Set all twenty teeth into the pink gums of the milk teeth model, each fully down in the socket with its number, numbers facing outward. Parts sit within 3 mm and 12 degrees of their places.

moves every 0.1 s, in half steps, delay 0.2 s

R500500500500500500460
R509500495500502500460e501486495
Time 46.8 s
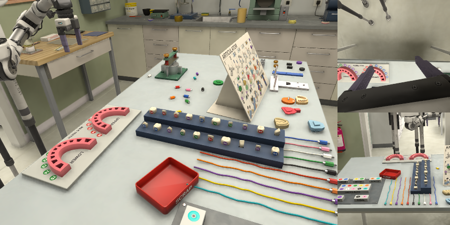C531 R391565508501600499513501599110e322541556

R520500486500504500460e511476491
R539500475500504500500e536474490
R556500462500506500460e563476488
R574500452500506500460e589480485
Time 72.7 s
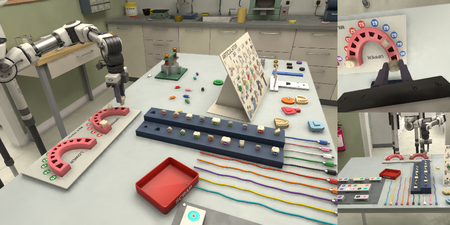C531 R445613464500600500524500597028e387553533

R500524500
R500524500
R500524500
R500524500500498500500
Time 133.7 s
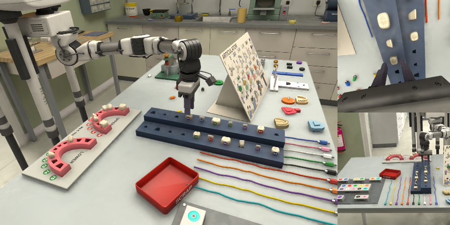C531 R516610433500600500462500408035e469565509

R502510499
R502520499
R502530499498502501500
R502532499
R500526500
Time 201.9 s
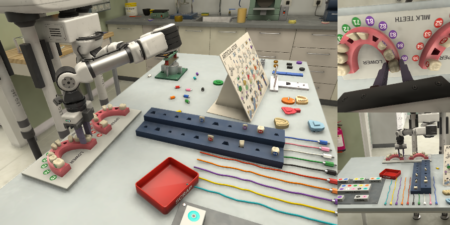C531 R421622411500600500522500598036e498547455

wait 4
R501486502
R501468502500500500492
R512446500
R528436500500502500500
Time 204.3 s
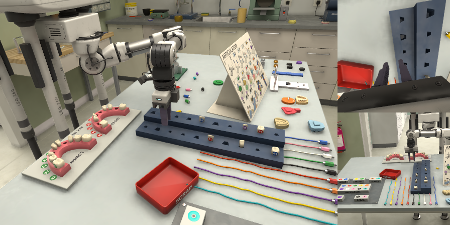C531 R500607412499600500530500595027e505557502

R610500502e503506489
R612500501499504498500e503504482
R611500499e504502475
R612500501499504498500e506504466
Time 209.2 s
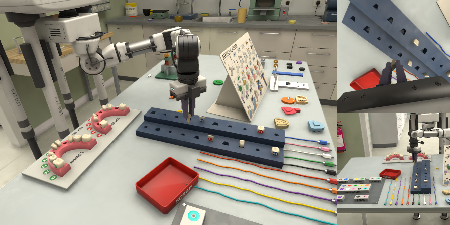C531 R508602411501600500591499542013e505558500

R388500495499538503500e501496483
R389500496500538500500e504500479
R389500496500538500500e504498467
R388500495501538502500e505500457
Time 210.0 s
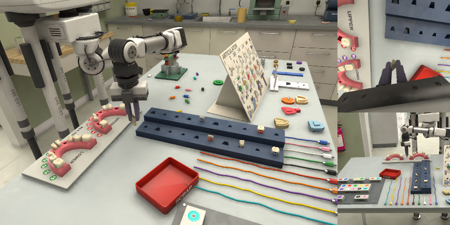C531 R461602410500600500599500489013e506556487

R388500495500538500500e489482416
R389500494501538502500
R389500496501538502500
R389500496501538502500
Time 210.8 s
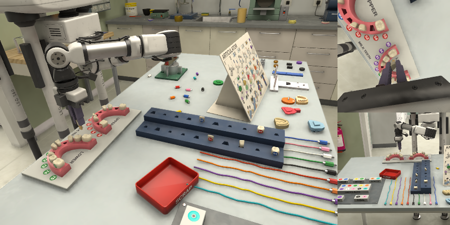C531 R415604409501600500579500439013e496551448

R445528498501538502500
R464520498500534500500
R483512499498522501500
hold
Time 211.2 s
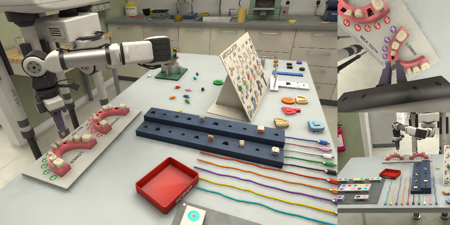C531 R403609408500600500560500420013e489553435

hold
hold
R503512501
R505524501
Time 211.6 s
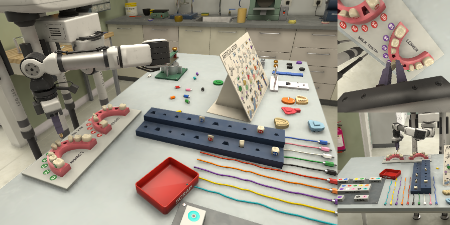C531 R402609408500600500557500418013e489554434

R504532502
R500530500
R500526500
R500524500
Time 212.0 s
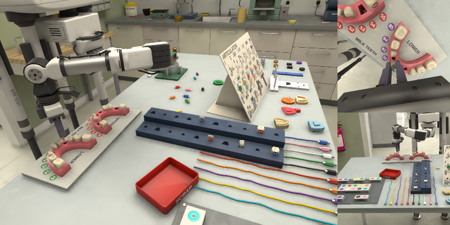C531 R403615408500600500557500418013e490557434

R500524500
R500524500
R500524500
R500522500e500500500
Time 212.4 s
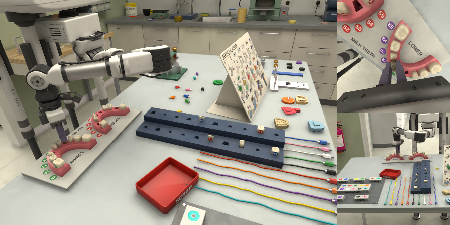C531 R403620408500600500557500418013e490559434

R500514500e500500500
hold
hold
R500506500
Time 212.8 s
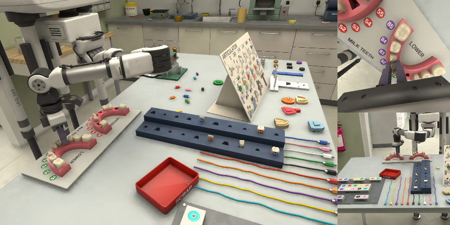C531 R403621408500600499557500418013e490559434

R500502500502500499510
R500500500502500499509
hold
hold
hold
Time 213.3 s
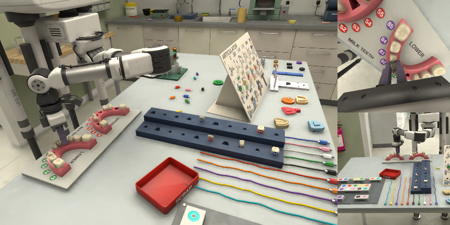C531 R403621408500600500557500418013e489559433

hold
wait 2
R500484500
R503466501500502500505
R512446500500504500500
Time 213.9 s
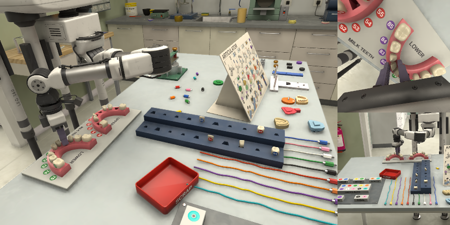C531 R403621408500600500557500418022e489559433

R530436499500508500500
R562446496500510500500
R594466493500512500500e549504587
R610486493501514502500
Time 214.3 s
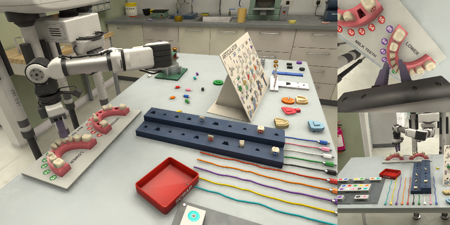C531 R407610408500600500554500416027e493556440

R614496493502516499500
R614500493502514499500
R614500493502514499500e528518590
R614500493500514500500e518486594
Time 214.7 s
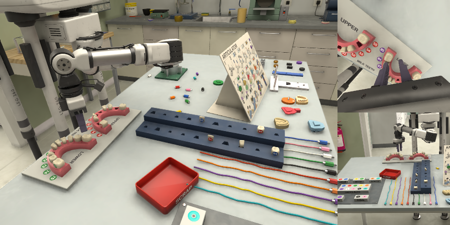C531 R429607406500600500545500411027e503561460

R614500493499514498500e512486583
R614500493499514498500e509504569
R614502493500514500500e507518559
R614502493500514500500e504510554
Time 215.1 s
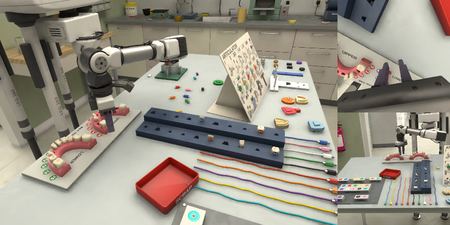C531 R453607405500600500536500407027e506561478

R613500494502514499500e499482545
R612500492502514499500e497474539
R613500491500514500500e498490529
R613500491500514500500e500506516
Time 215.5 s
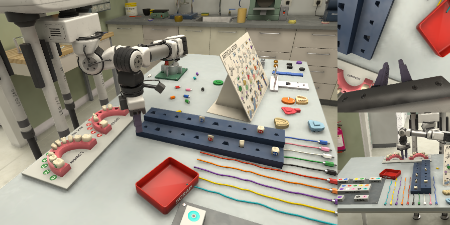C531 R476607403500600501526501404027e507560488

R613500494499514498500e501510509
R612500492499516498500e501508502
R612500492500516500500e501508495
R613500491500514500500e501502486
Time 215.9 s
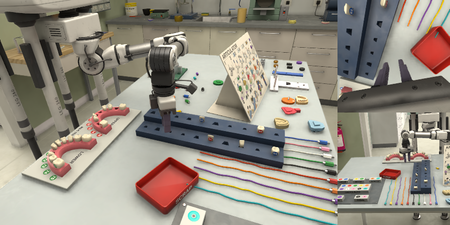C531 R500607401500600500517500401027e507562490

R612502489500514500500
R612502489499514498500
R610504490499514498500
R609512491499514498500e501504458
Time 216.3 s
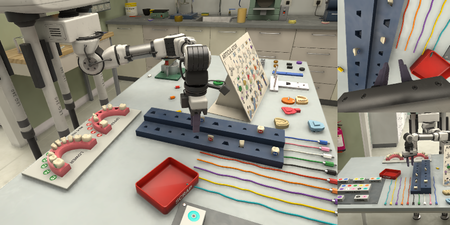C531 R524607399499600500506500400027e507563486

R606522491500514500500e498504450
R594532491499514498500e498510450
R576536490499514498500e495514456
R554532493499516498500
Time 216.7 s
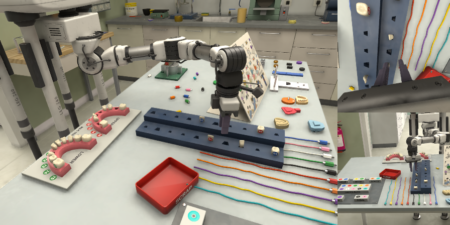C531 R546610398499600500496500400027e507564476

R534522494499514498500
R516512495
hold
R500502500500502500500
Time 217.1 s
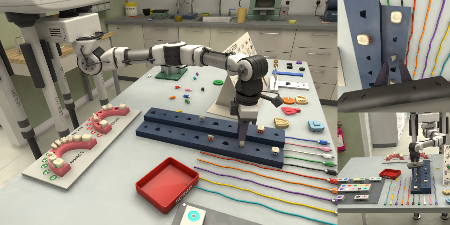C531 R557616397500600500487500401027e506566471

hold
hold
R501512497
R502524496
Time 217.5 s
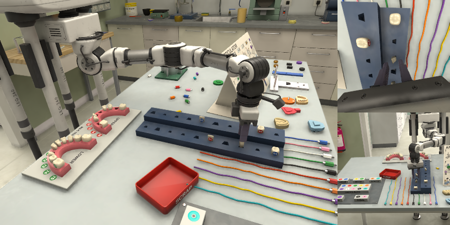C531 R557616397500600500486500401027e506567471

R502534496
R502532499
R500526500
R500518500500502500500
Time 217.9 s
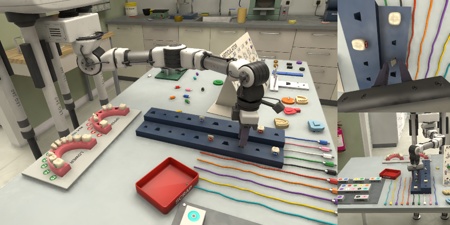C531 R557621396500600500486500401027e506570470

hold
R500502500
R500500500
R500500500500500500473
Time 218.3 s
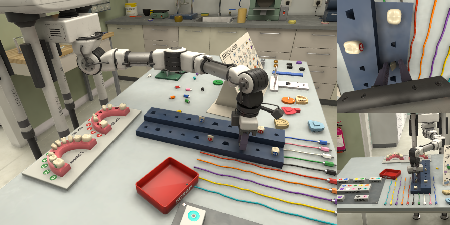C531 R557624396500600500485500401027e506571470

hold
hold
hold
hold
hold
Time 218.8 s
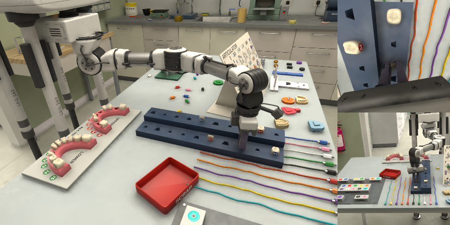C531 R557624396500600500485500401013e506571470

hold
hold
R500496500
R500492500
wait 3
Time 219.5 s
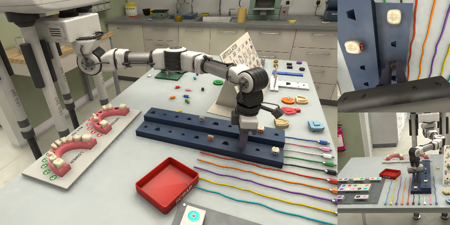C531 R557623396500600500485500401013e506571470

R500496500
R500492500
hold
hold
hold
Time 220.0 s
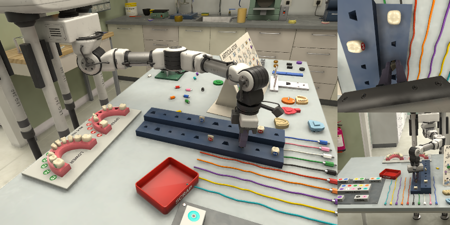C531 R557622396500600500485500401013e506570470

R500486500
R500468500500498500500
R493442500500486500500e499464498
R481428500502476499500
R456424500502470499500
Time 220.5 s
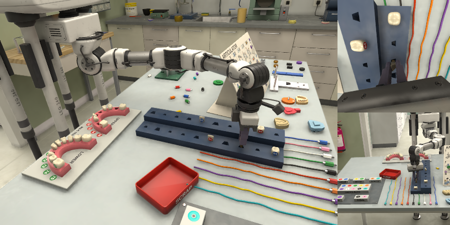C531 R557618396500600500486500401013e506567470

R429438498500466500500
R407460499500466500500e502478547
R395480499500466500500
R389494501500466500500
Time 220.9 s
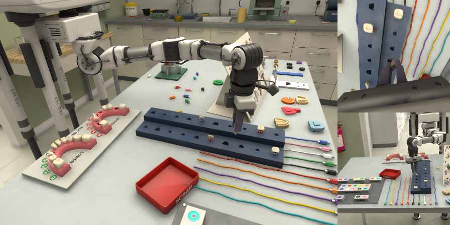C531 R546604396500600500508500400013e506560477

R388500499500466500500e502502531
R388502499501466502500e500494523
R388500499501466502500e499494514
R387500497500468500500e499494510
